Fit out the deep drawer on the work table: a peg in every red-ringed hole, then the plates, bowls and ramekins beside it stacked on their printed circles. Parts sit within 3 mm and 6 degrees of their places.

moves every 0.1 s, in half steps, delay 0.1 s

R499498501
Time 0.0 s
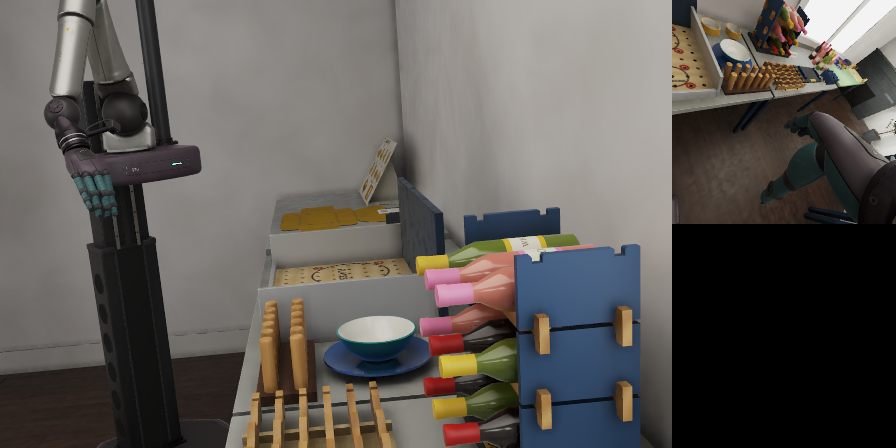C511 R366558631500600500562500422096t515488623i521606624m504606625r487607622l472604602e352432696

B501498503
B504494510
R499500501 B508489520
B512484531
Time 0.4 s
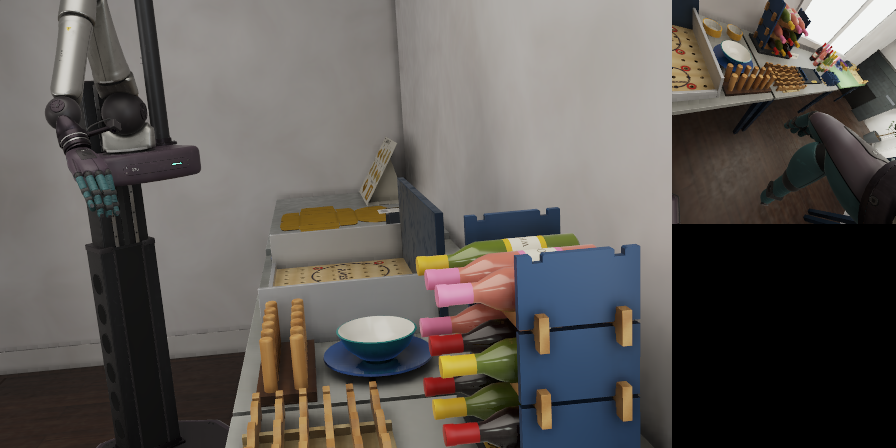C511 R369558629500600500565500424096t515488623i521606624m504606625r487607622l472604602e352431693

B516478541
B519473549
B522469556
B525466563
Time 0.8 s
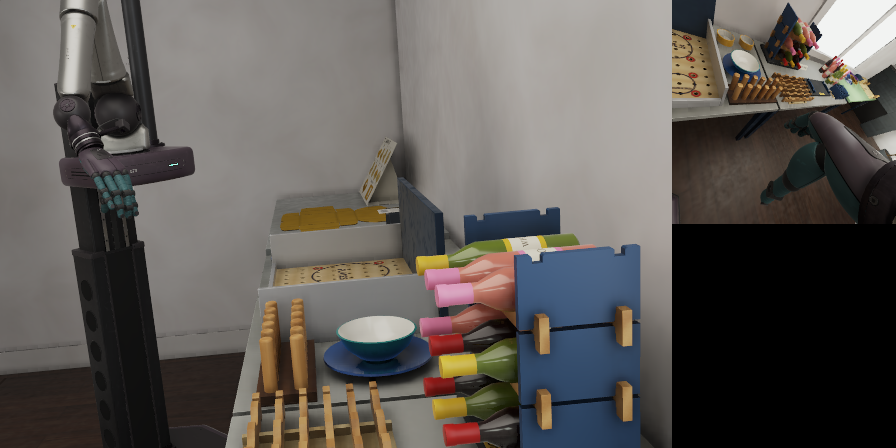C511 R384558619500600500576500436096t515488623i521606624m504606625r487607622l472604602e357431681

B528464570
B530462574
B532460577
B532459579
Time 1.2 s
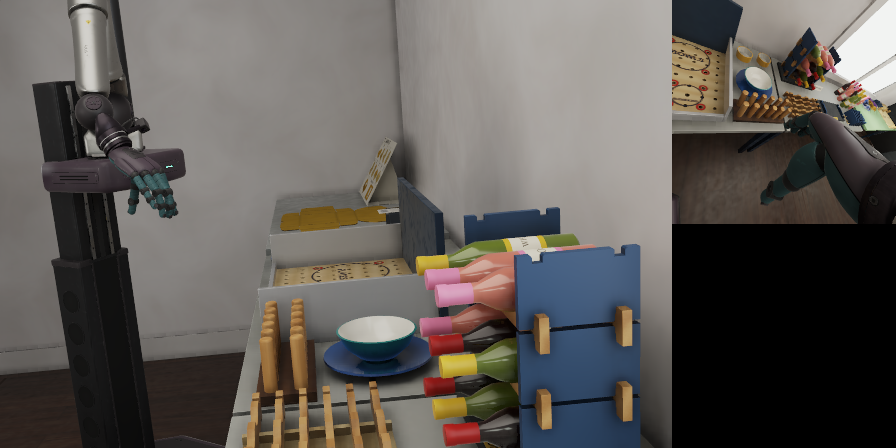C511 R404558611500600500588500452096t515488623i521606624m504606625r487607622l472604602e367431665

B532458580
B532459579
B531460577
B530462573
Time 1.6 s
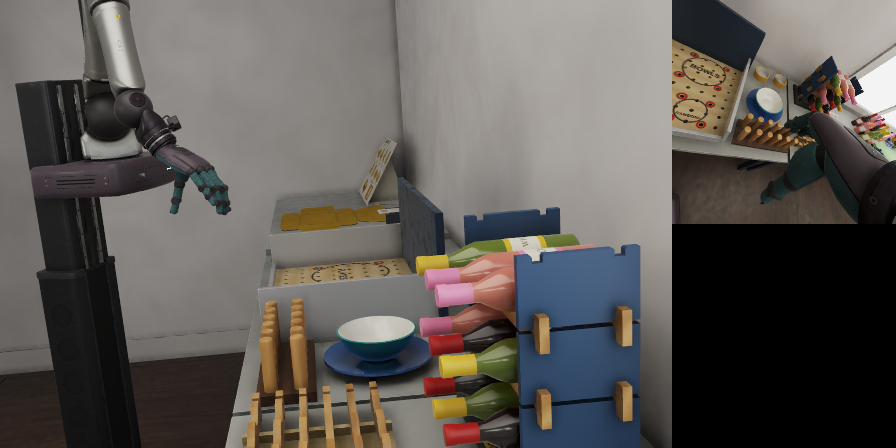C511 R431558606500600500597500474096t515488623i521606624m504606625r487607622l472604602e381431650

B528464569
B525467563
B521470556
B518475548
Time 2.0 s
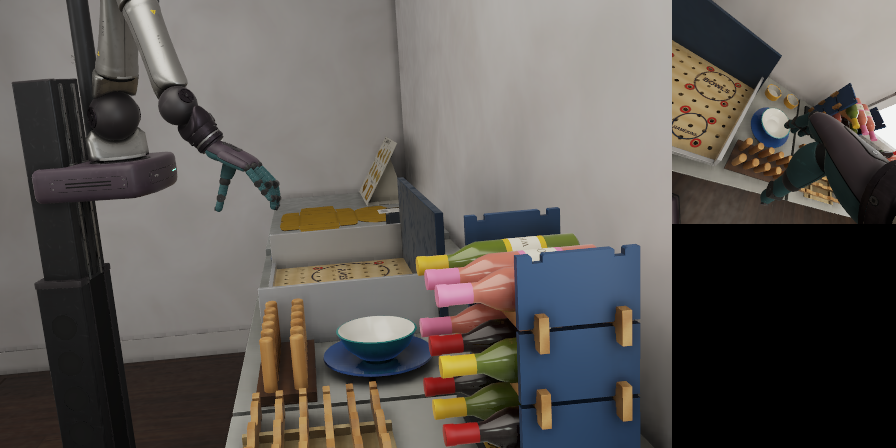C511 R453558607500600500600500494096t515488623i521606624m504606625r487607622l472604602e395431640

B515479539
B512484529
B507489519
B503495509
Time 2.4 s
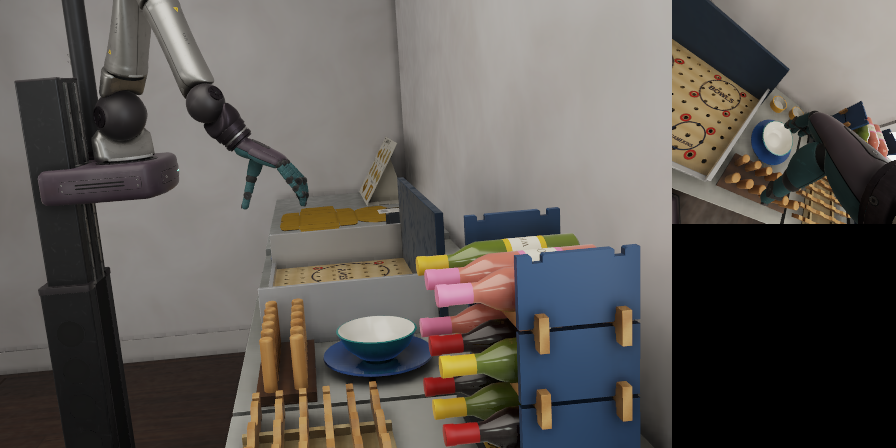C511 R464558609500600500600500503096t515488623i521606624m504606625r487607622l472604602e403431637

hold
hold
hold
hold
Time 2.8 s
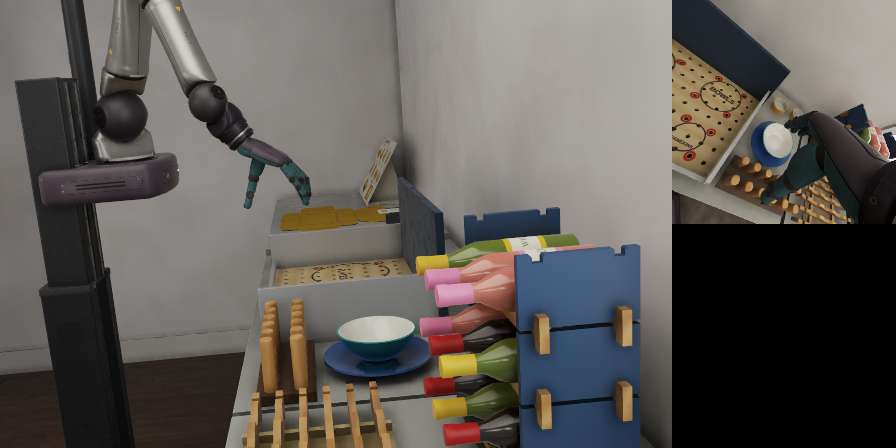C511 R463558610500600500600500503096t515488623i521606624m504606625r487607622l472604602e403431637

hold
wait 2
R499500501
R502500507501500499500
R508502518507500496500
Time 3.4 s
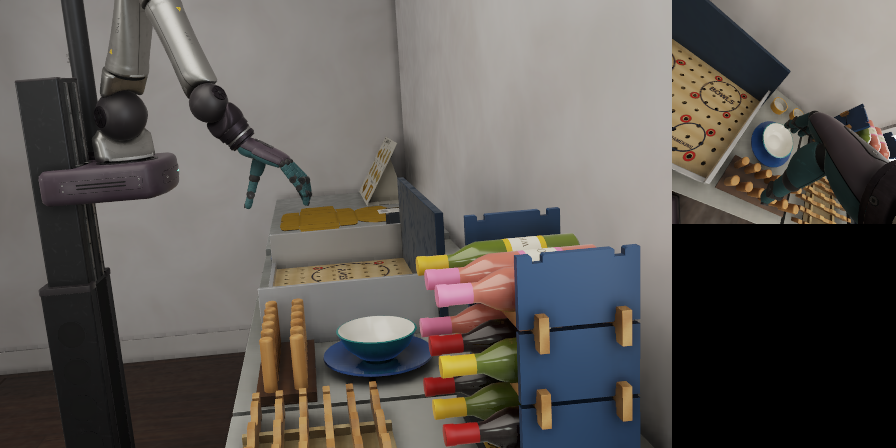C511 R464558610500600500600500503096t515488623i521606624m504606625r487607622l472604602e403432636

R515502531511500494500
R520504543515502490500
R527504556518502487500
R532502565524504484500e508510480
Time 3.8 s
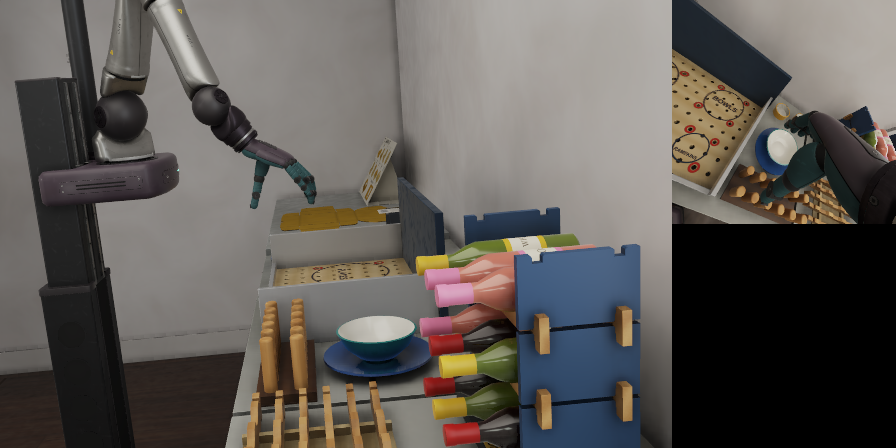C511 R467559616505600507600495503096t515488623i521606624m504606625r487607622l472604602e404432635

R539498575526504481500e508512474
R544496579529508478500e509516470
R547492585532510475500e512518470
R548488583533514473500e514520467
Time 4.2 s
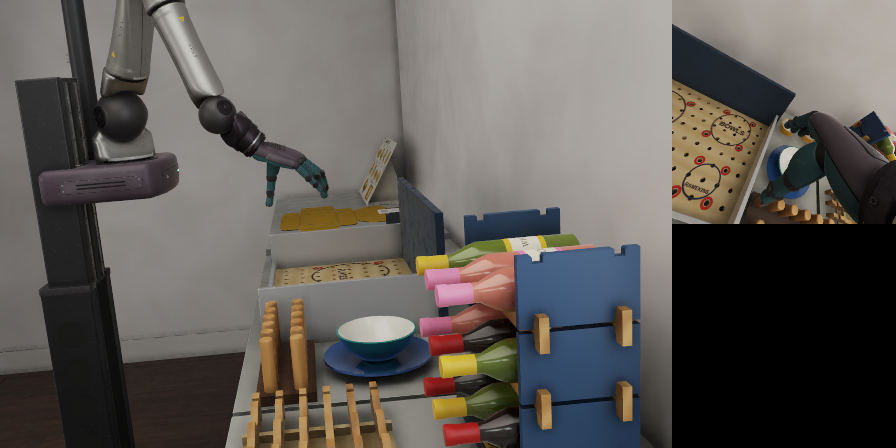C511 R474559629516596522599484498096t515488623i521606624m504606625r487607622l472604602e406435631

R549482582534516472500e513522466
R546478576534522472500e513524463
R545474569534526472500e513526460
R540472560532530475500e511528459
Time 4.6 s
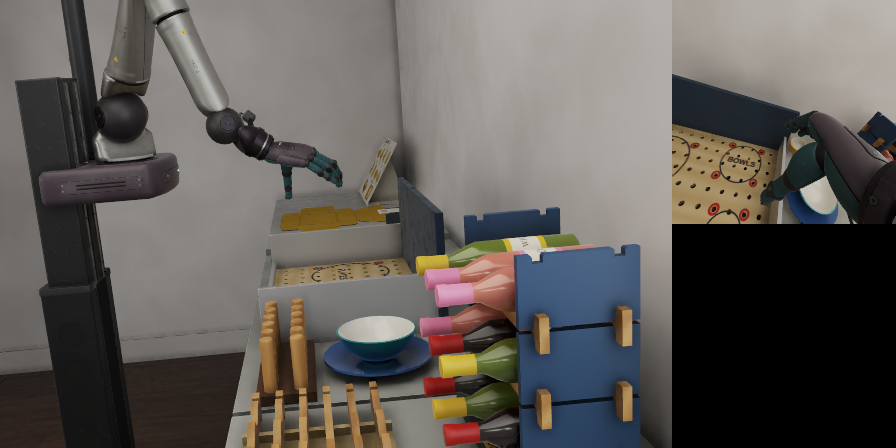C511 R483555643533587537594471483096t515488623i521606624m504606625r487607622l472604602e408438626

R535474547530536476500e513530457
R527478536528540482500e511532456
R518484525524542486500e510534454
R509490517518542492500e508534456
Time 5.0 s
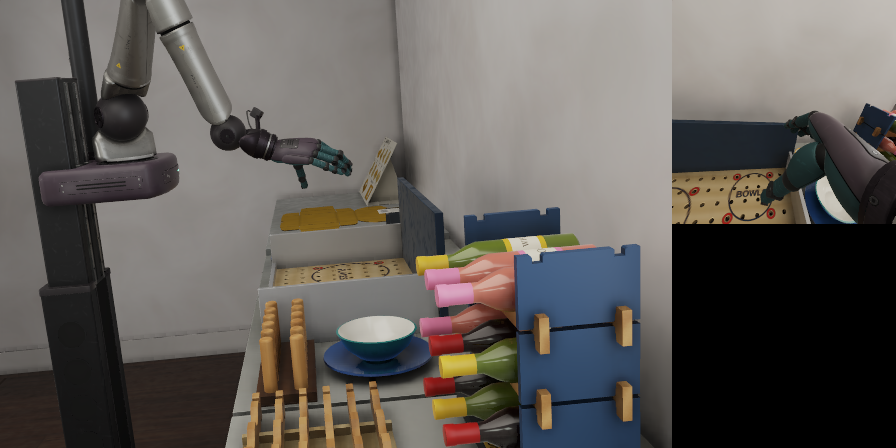C511 R489551650551575542585466459096t515488623i521606624m504606625r487607622l472604602e410443619

R505494515510540495500e511538456
R501500520499534499500e517542458
R497504524487528505500e521548460
R491510524481524512500e523550461
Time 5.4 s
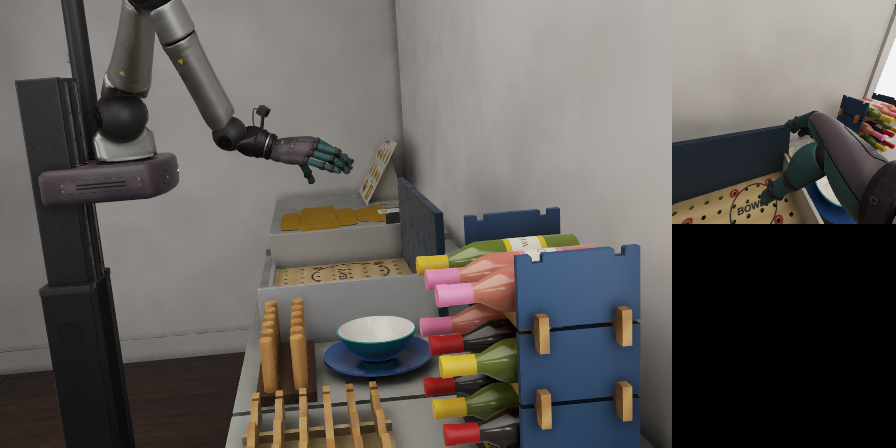C511 R491551653560574532574465443096t515488623i521606624m504606625r487607622l472604602e412450612

R482514525478520521500e523550464
R472518524477516525500e523548467
R464522524477512530500e522548471
R458522524477508533500e520546475
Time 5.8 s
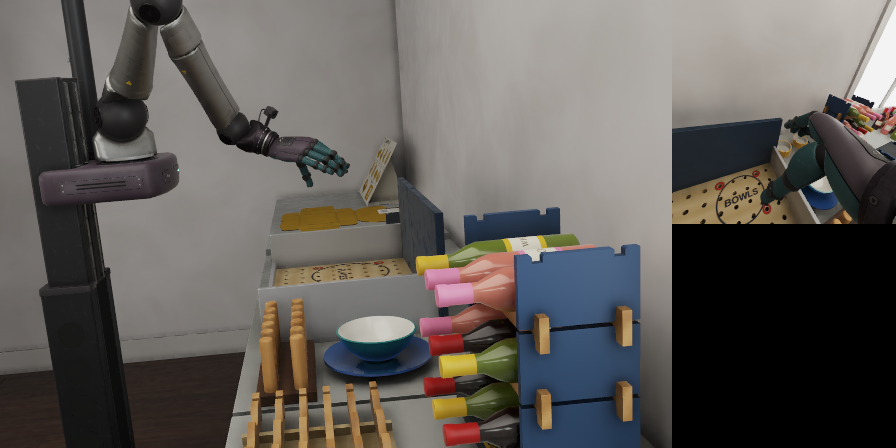C511 R486554656551585514572467439096t515488623i521606624m504606625r487607622l472604602e416457606

R454522523478504535500e518542478
R451518523481500535500e515536481
R453516521484498532500e514532483
R458514518487496529500e511528485
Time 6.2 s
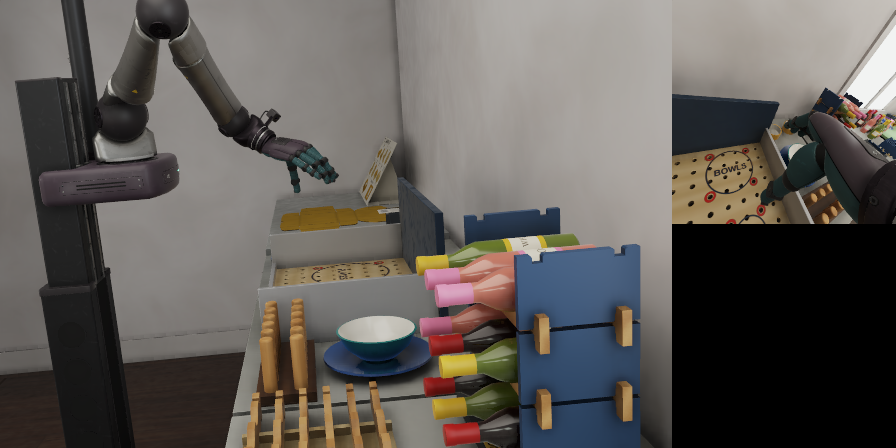C511 R479557659536593506577474442096t515488623i521606624m504606625r487607622l472604602e419464603

R464510515491496524500e508522488
R471506511494496519500e504516493
R479504508496498513500e503510494
Re501508496
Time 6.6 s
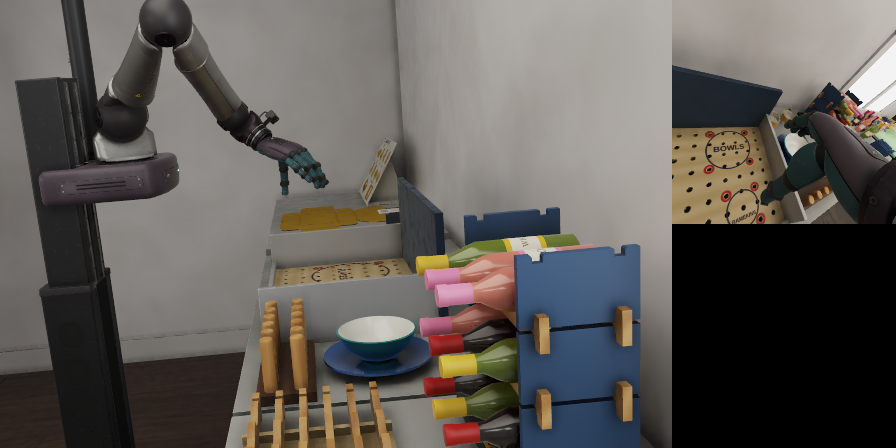C511 R474559661524597502581481444096t515488623i521606624m504606625r487607622l472604602e420467602

R493500502
hold
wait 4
R496498499
hold
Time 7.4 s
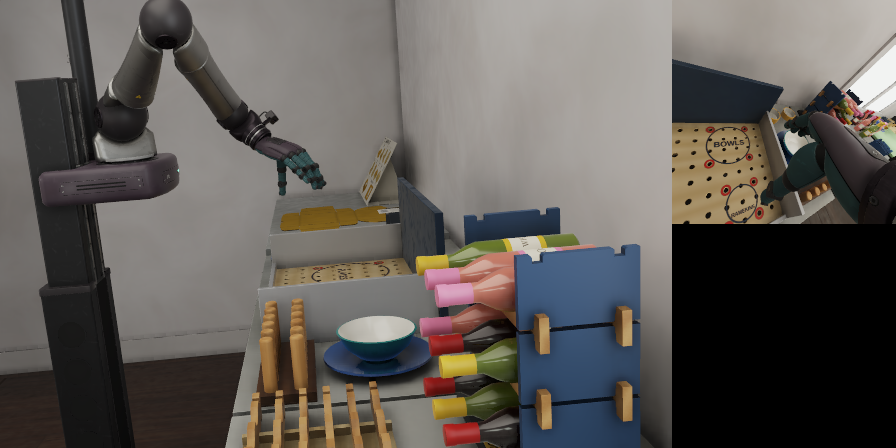C511 R473559661523597501581481444096t515488623i521606624m504606625r487607622l472604602e420467601

hold
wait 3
Ri501500500m501500500r500484501l500495502
Ri502500500r500456492l502471507
Ri502500500m502500500r502438465l506442491
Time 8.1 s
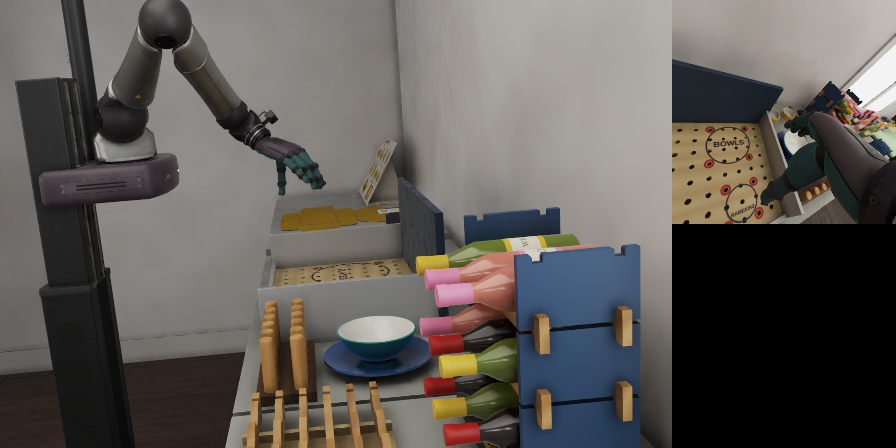C511 R473559661523597501581481444096t515488623i522606624m504606625r487597623l472600604e419467601

Rr503452448l507442463
Rr502479458l505467455
Rl501493467
Rr500500495l500501487
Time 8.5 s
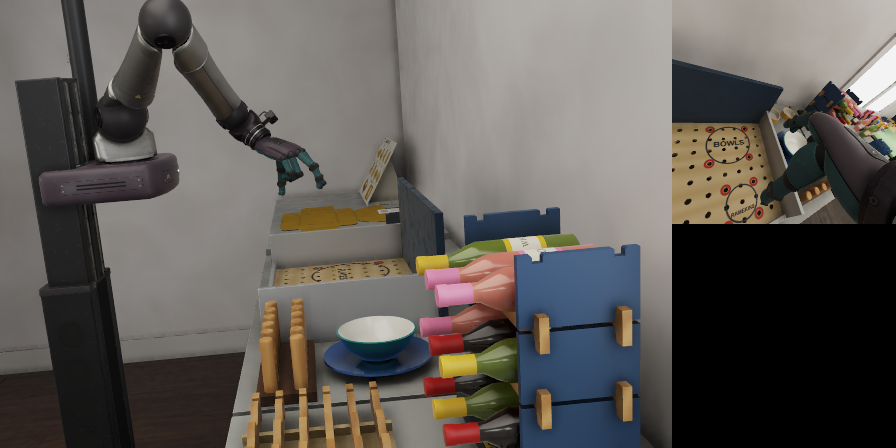C511 R473559661523597501581481444096t515488623i523606624m506606625r490540572l479538568e419467601

Rt500503501i501496501m500496500r500500496l500500495
R495498487t500512501i501485501m500488500
R493498466m500488500
R491500445t500513500i500489500m500488500
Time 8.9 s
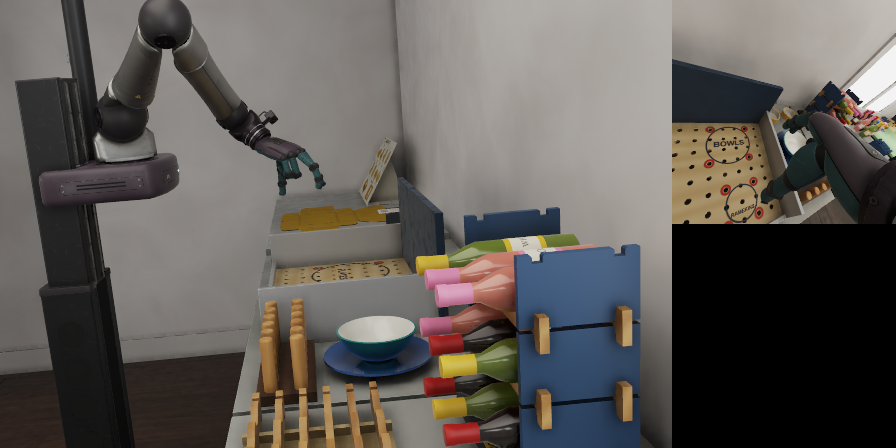C511 R473559660523597501581481444087t515495625i524595626m506598625r490540567l478539560e418466600

R489504430t500511500i500489500m500488500e425492460
R487508417499498499500t500513500i500488500m500488500e414494458
R487510408t500514500i500489500m500488500e405496458
R486516404t500511500i500489500m500488500e403500461
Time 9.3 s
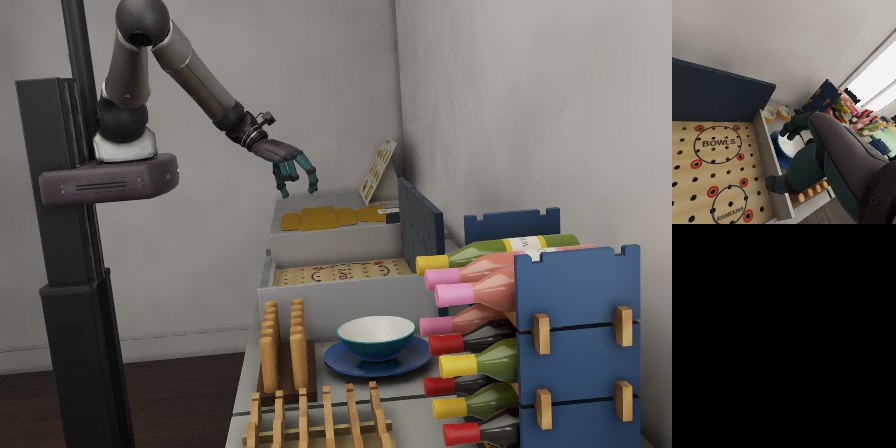C511 R472560649523597501581481445057t515510624i524581626m506584625r490540567l478539560e405465594

R487522403t500510500i500495500m500490500e405504463
R488532404t500502500i500495500m500495500e415516465
R488540407t500502500m500497500e427526467
R489550413e438538467
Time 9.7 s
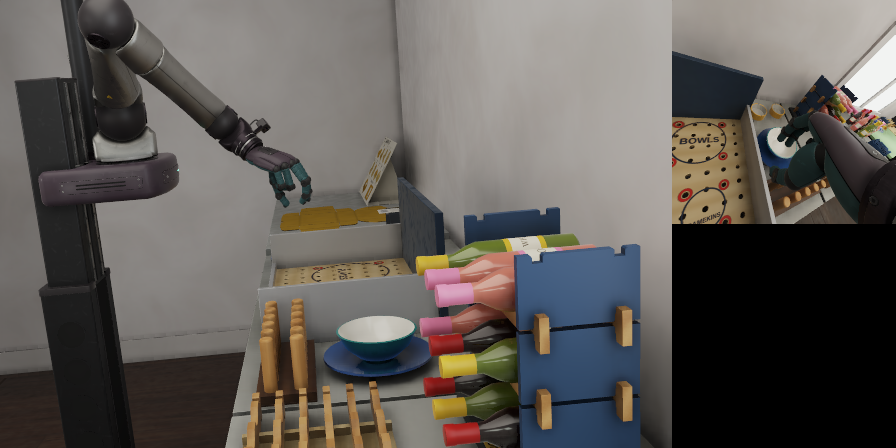C511 R470564633524597501581481445038t515520624i524573626m506573625r490540567l478539560e391467588

R489558418500500500500t500508499i499495499m500495499r500501498l501501499e447548466
R489568427t500502500i500499500m500499500r500501499l501500500e458558466
R491574434i500501500e468568467
R493582444e476578467
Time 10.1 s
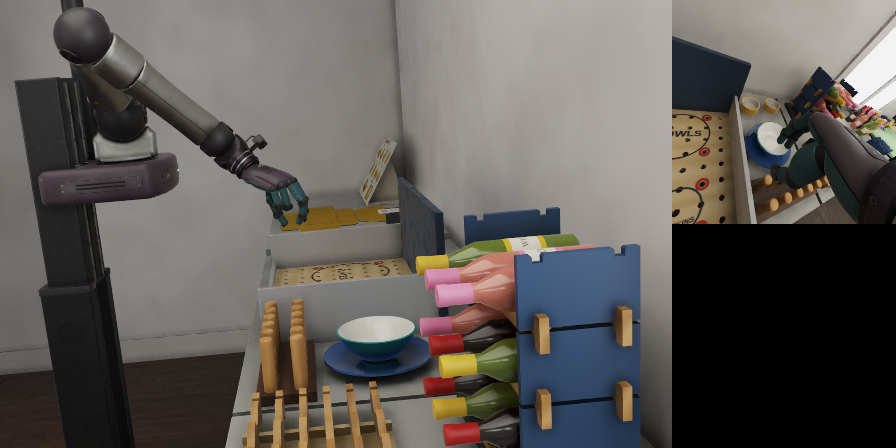C511 R469575618523597501582481445032t515523624i524570625m506570625r490541566l479539559e383476582

R493590452t500499500e483586468
R495594465e493592472
R495596476e496594475
R497590483e499590480
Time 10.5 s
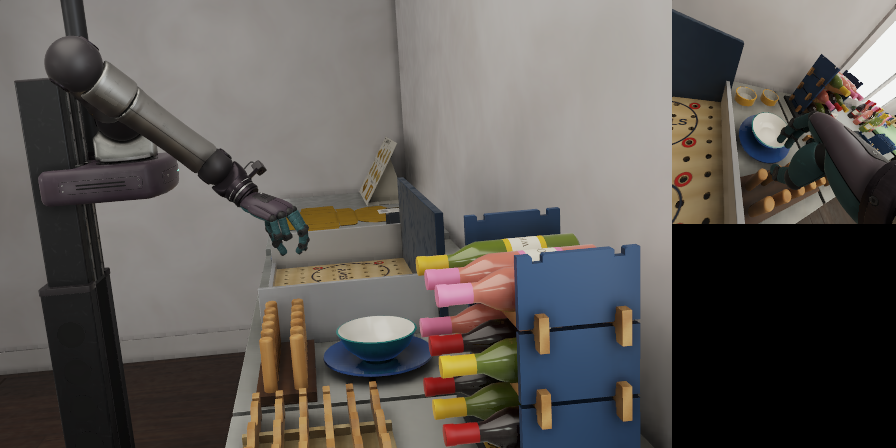C511 R468590612524597501582481445034t515522624i524571625m506571625r490541566l479539560e381490578

R497584489e498586484
R497574494e504572490
R497562497e501560493
R497542500
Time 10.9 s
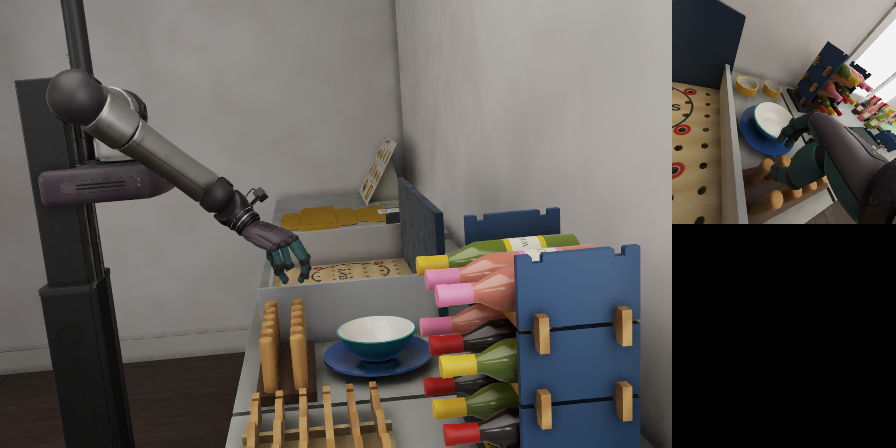C511 R468602610524597501582481445034t515522624i524571625m506571625r490541566l479539560e382502576

R499522501
hold
hold
hold
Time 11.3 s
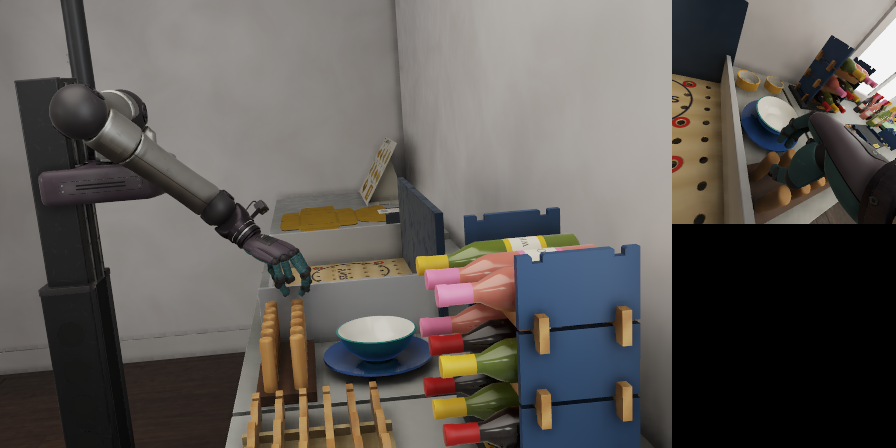C511 R468606610524597501581481445034t515522624i524571625m506571625r490541566l479539560e382505575

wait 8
R501518501
R504538501
R504552501
R501550501
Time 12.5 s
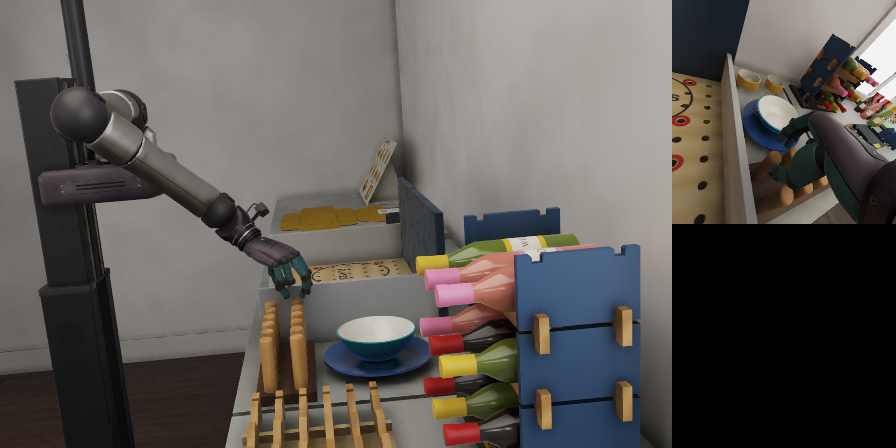C511 R468609610523597501581481445034t515522624i524571625m506571625r490541566l479539560e383509575

R499536501
hold
R499506501
hold
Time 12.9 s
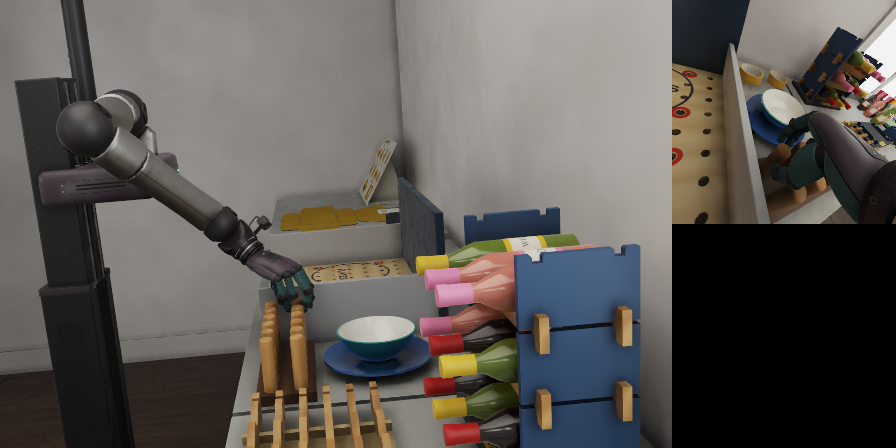C511 R469615610524597501581481445034t515522624i524571625m506571625r490541566l479539560e384513576

hold
Rt500505500i500495500m500495500
R499500501
R499502501i500495500m500495500
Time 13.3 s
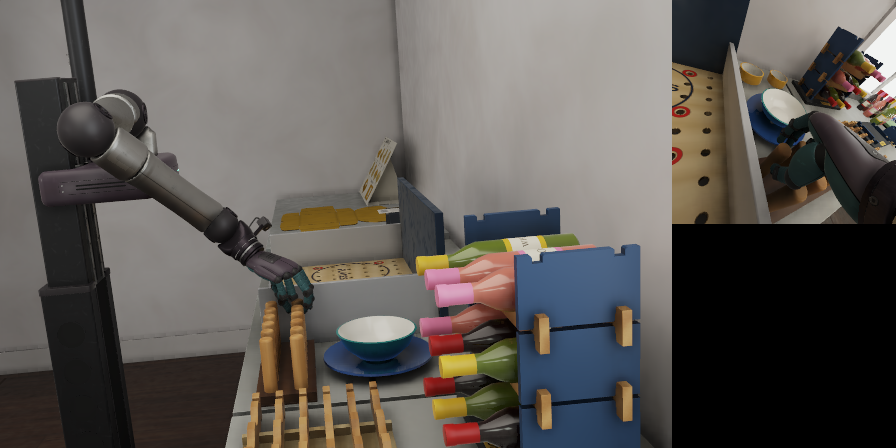C511 R468615610524597501581481445027t515526624i524568625m506567625r490541566l479539560e384513576

Rt500504500i500495500m500495500
R500504500t500504500i500495500m500495500e493508499
Rt500504500i500495500m500495500
Rt500502499i500498499m500499499
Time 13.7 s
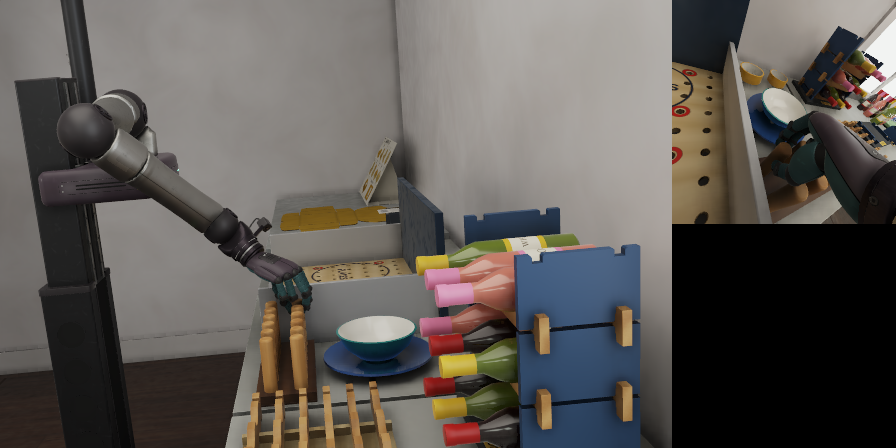C511 R469616610524597501581481445020t515528625i524563626m506563626r490541566l479539560e383514576

R499498501t500507498i499497499m500497498r500500499l500501499
R499494501t501513496i499495498m500495497r500500497l500500497
R499486501t501514496i499493498m500494498l501500497
R499472501m500494498r500500497l501500497
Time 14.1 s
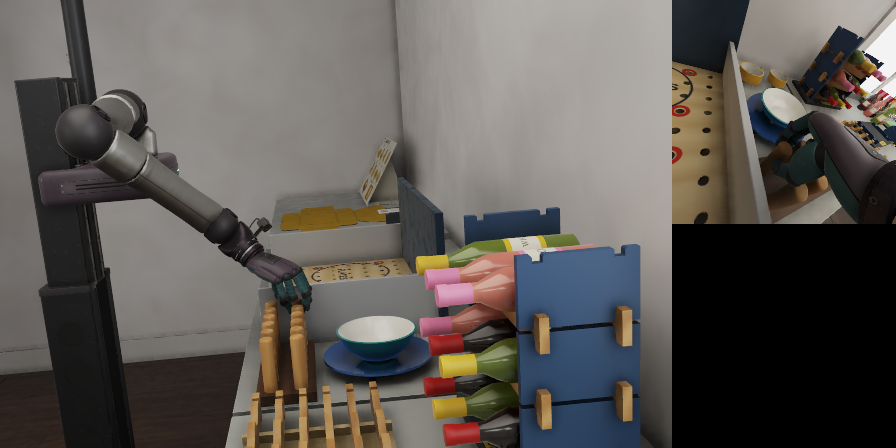C511 R468615610523597501582481445018t515530624i524563625m506562625r490540564l479539557e383514576

R499458501r500500497l501501497
R500432503
R503408506i498493498r500500497l500500498e499416504
R510384515500502500500l500500498e503396508
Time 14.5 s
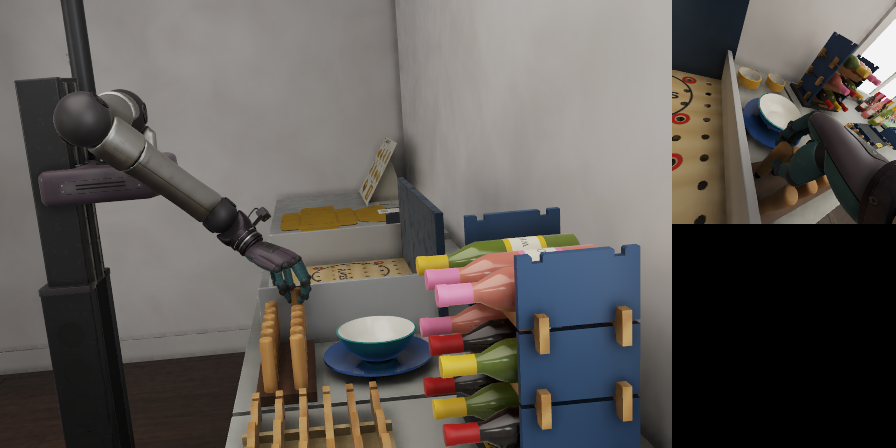C511 R469606610524597501581481445018t515530624i524563625m506562625r490540560l479540554e383505576

R521372528500504500500r500501497l500500498e519388518
R535372547500506500500e545392525
R550382563499510501500e573408533
R566402581499512501500r500501498l500501499
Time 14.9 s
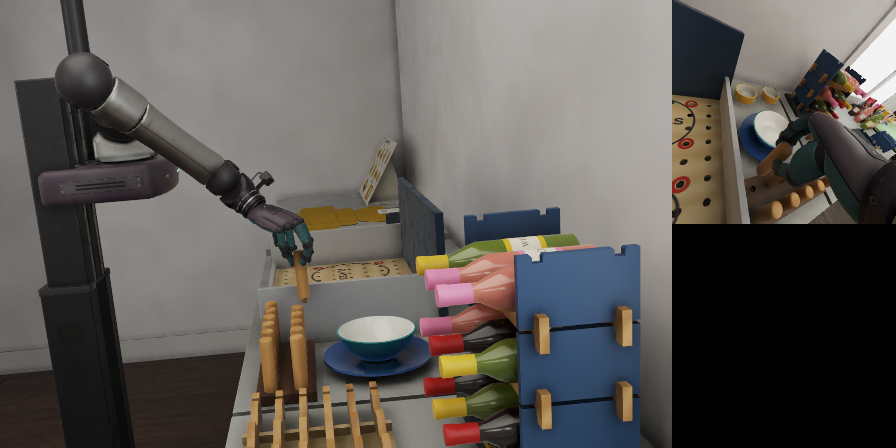C511 R474586616524597500580481442018t515530624i524563625m506562625r490541558l479540552e388488579

R578420592500514500500
R585440602500516500500e635482549
R591454607500518500500r499501499l500501499e642502556
R593468612500518500500e647518569
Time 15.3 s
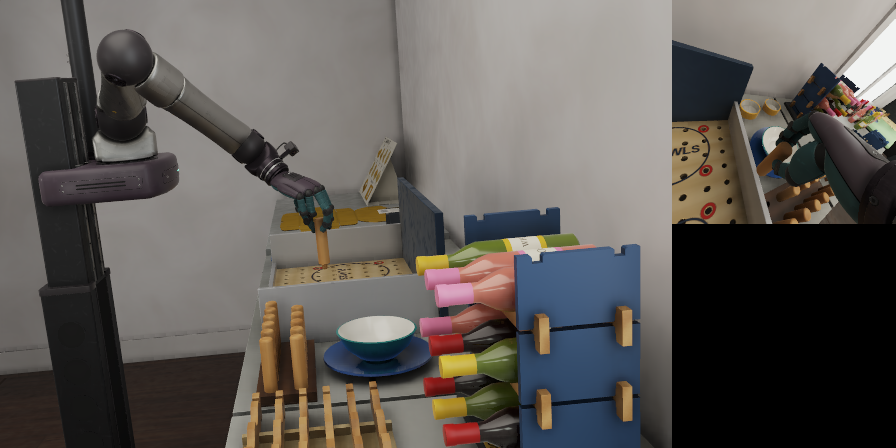C511 R487575631523597498574481436018t515530624i524563625m506562625r490542556l478541551e409483587

R594478613500518500500e643530576
R594488616500518500500
R596496614500520500500
R596504614500520500500
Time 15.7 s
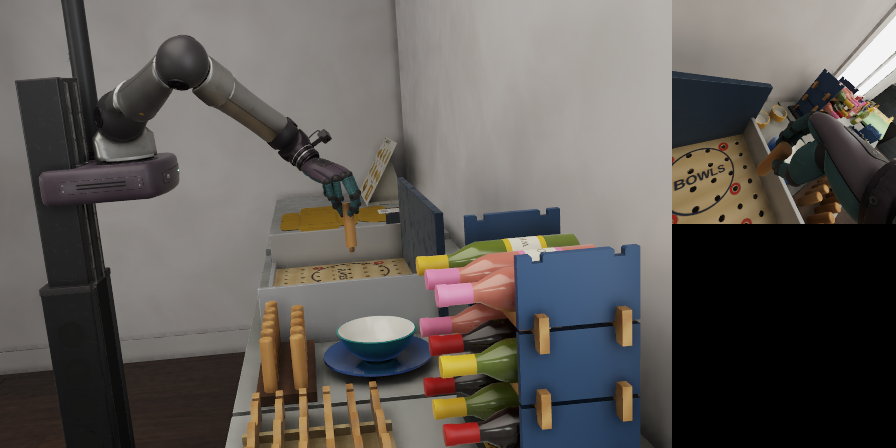C511 R503572649523597496567481428018t515530624i524563625m506562625r490543556l478542551e432488600

R594510613500520500500e614548615
R593520612500518500500e603554621
R591528610500518500500e590560623
R588546605500516500500
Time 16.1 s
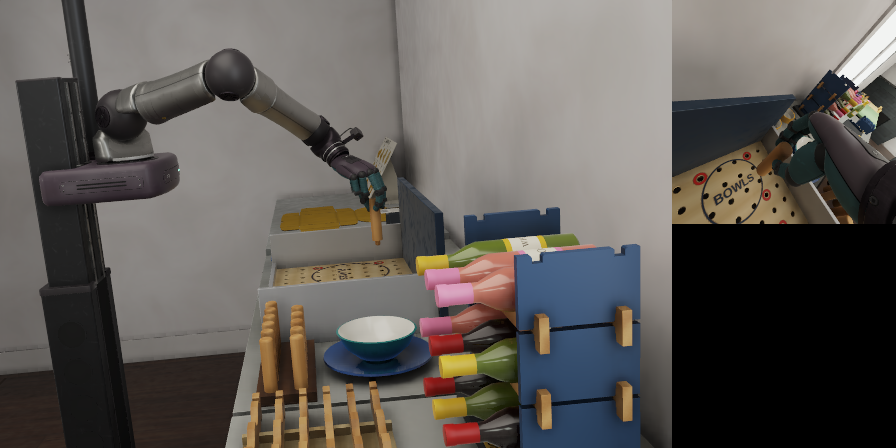C511 R519575667522597494559482421018t515530624i524563625m506562625r490543556l478542551e449496619

R581562598500516500500
R569588581501514499500
R553606563500510497500
R532616539500506497500e521590574
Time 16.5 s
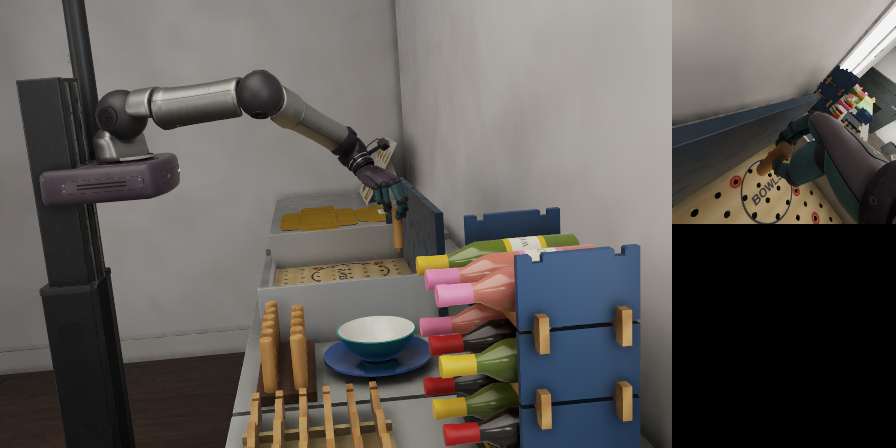C511 R532590683521598492552482417018t515530624i524563625m506562625r490543556l478542551e458508639

R516616518
R504602504
R500582497
R497550497
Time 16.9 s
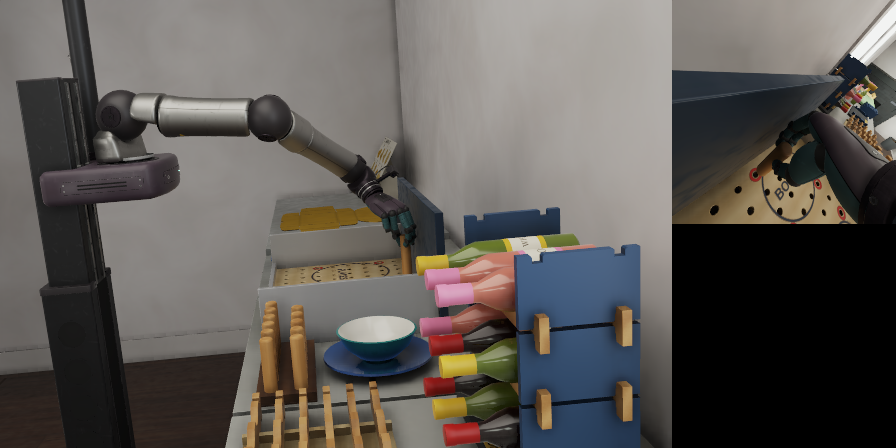C511 R533606684521597492551482416018t515530624i524563625m506562625r490543556l478542551e460520646

hold
R499508499
hold
hold
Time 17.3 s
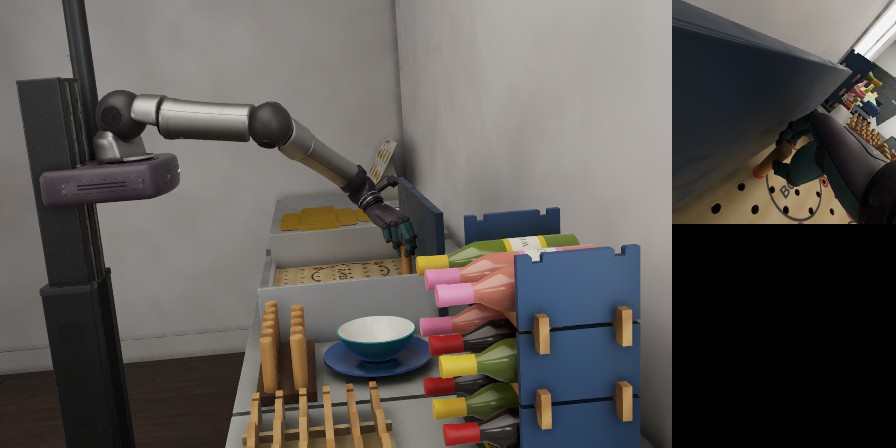C511 R533608684521597492551481416018t515530624i524563625m506562625r490543556l478542551e460522647

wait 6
R497496497
hold
hold
R497498497
hold
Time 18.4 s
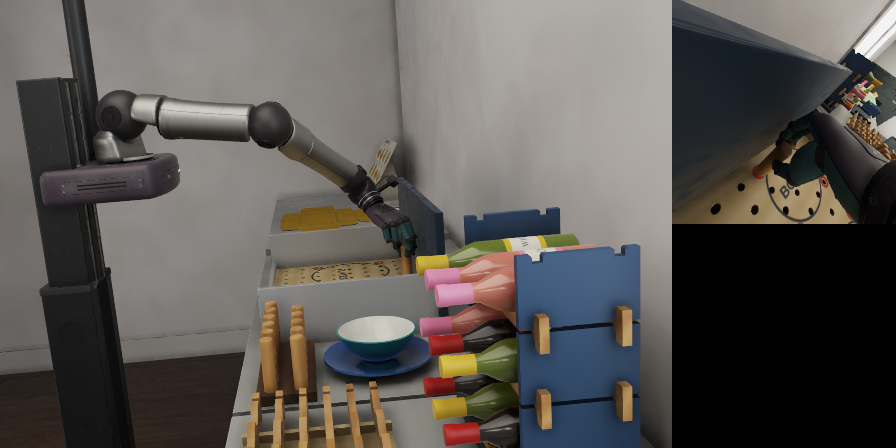C511 R533608684521597492551482416018t515530624i524563625m506562625r490543556l478542551e459522647

hold
R500500497
R501502496
R501506496
R500508497
R500512497
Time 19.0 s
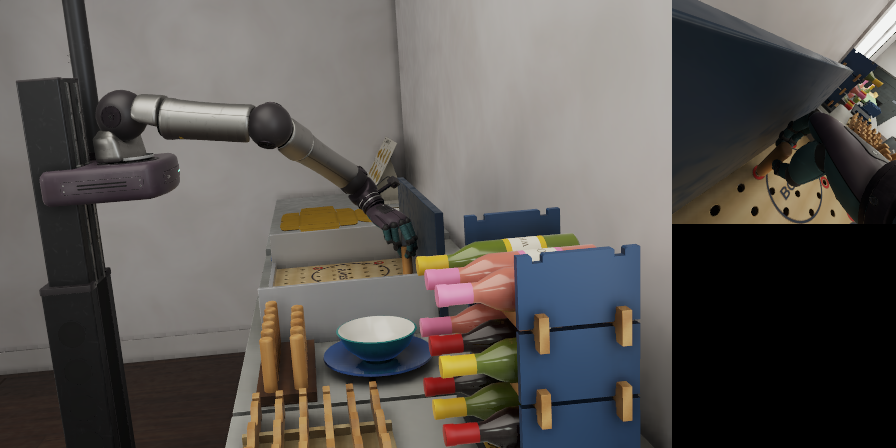C511 R533609683521597492551482416018t515530624i524563625m506562625r490543556l478542551e459522647

R499512499
R497510497
hold
hold
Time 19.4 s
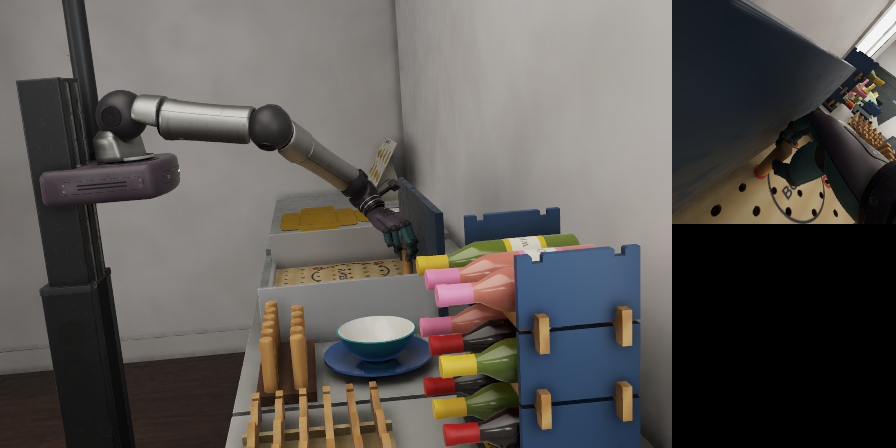C511 R533611683522597492551481416018t515530624i524563625m506562625r490543556l478542551e459523647

hold
R499502499
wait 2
Rt501510498i499495499m500495499
R499500499t500503499i500498499m500498499
Rt500499500i500501500m500501500
R497494500t500497500i500503500m500503500
R497480500t500497500i500503500m500503500
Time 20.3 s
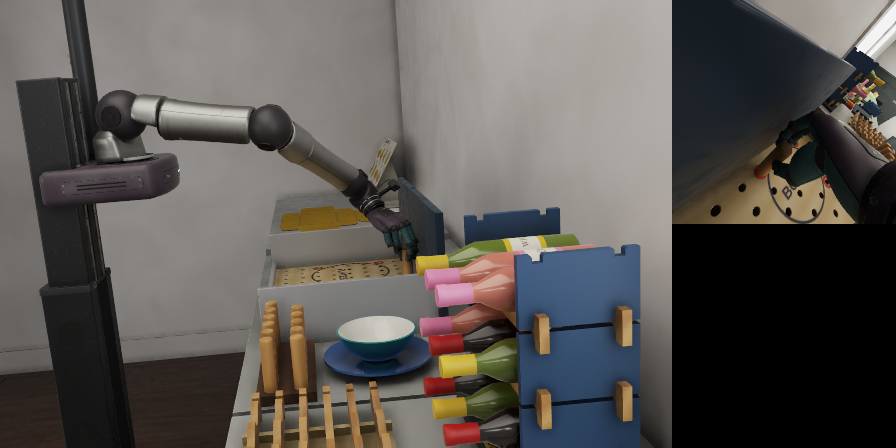C511 R534611683521597492551482416021t515528624i524564625m506563625r490543556l478542551e459523647

R497462500
R499446499t500500499
R499442499t500500501i500501500m500502500r500500503l500499504
R497456500i500501500m500502500r500499504l500499503
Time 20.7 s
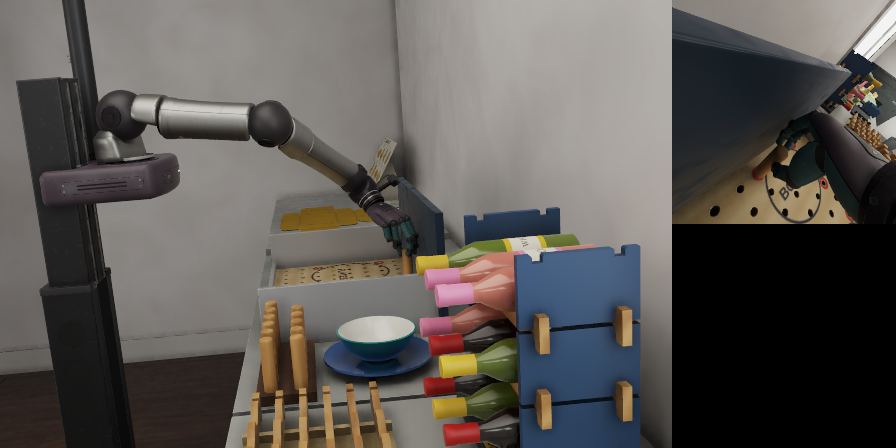C511 R533605683522597492551481416025t515526623i524567625m506566625r490543556l478542551e460519646

R499474499t500499501m500502500r500498507l501498506
Rr500499504l501499503
Rr500501504l500500503
Rr500500502l500500502
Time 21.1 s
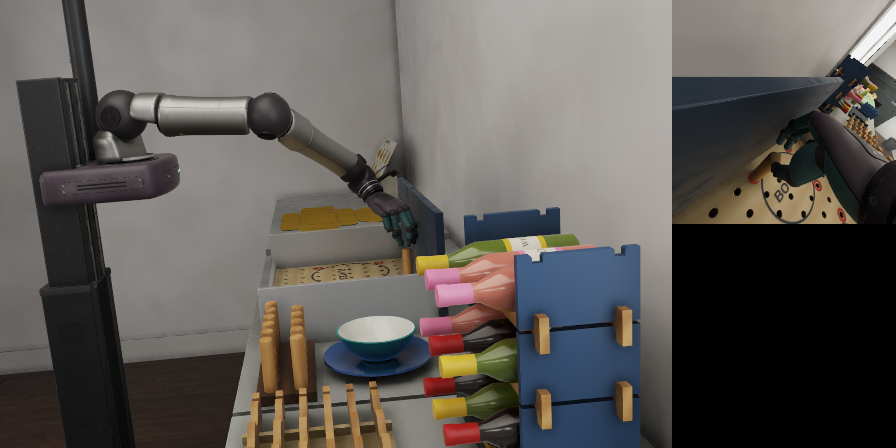C511 R533601683521597492551482416027t515526625i524568625m506568625r490541562l478540556e460517645

Rr500500502
R499498499502506504500t500506500i500495500m500495500r500499502l501499502
R500500500506516511500
R501502499510526518500t500506500i500495500m500495500
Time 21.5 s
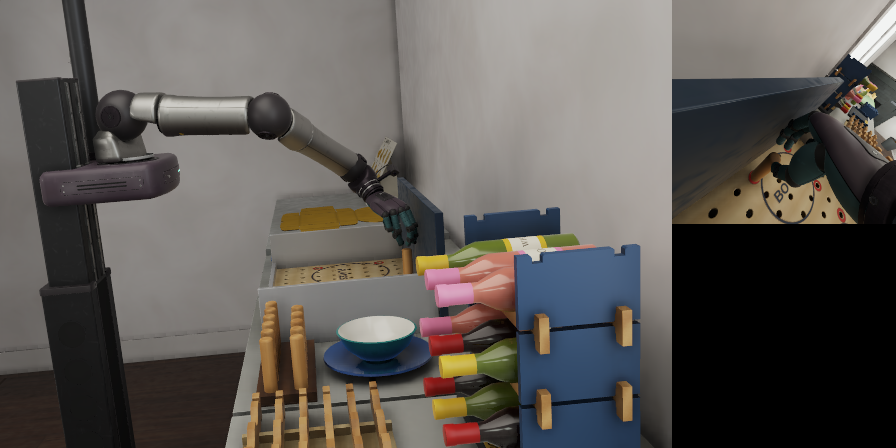C511 R534601683519598492549483415020t515530625i524564625m506564625r490541565l479539559e460517646

R503502500512532522500t500505500i500495500m500495500
R501504499512532522500t500505500i500495500m500495500
R500504500512528519500t500505500i500495500m500495500
R499508499509520514500t500505500i500495500m500495500
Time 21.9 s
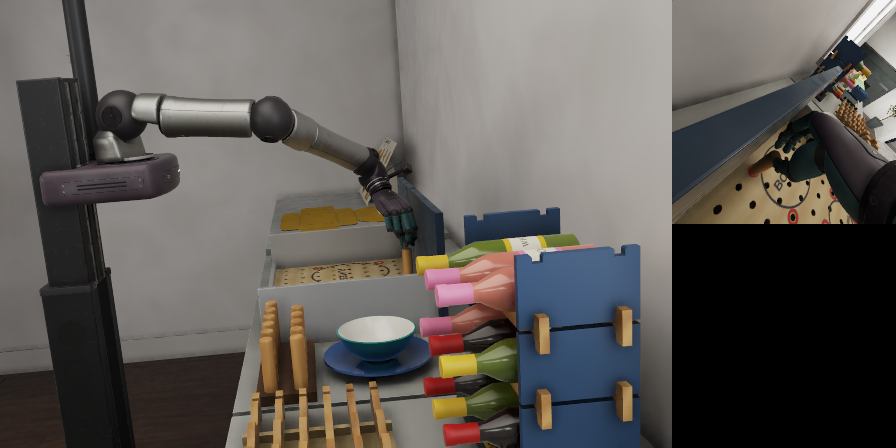C511 R534602684508600495537493407009t515535625i524559625m506559625r490541566l479539559e460520651

R499512499t500505500i500495500m500495500
R499518499503506503500t500505500i500494500m500495500
R498524496m500497500
R497532494t500506498i499497499m500499500
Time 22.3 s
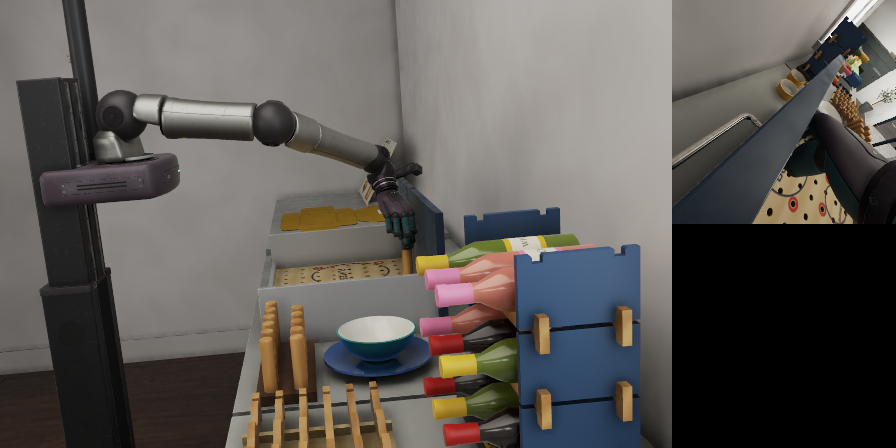C511 R534603684503600498530497405000t515539625i524553626m506552624r490541566l479539559e461522654

R497542494t501508497i499497498m500499499r500500498l500501498
R498542496r500500497
R497534500m500499500l501500497
Rr500500497l501500498
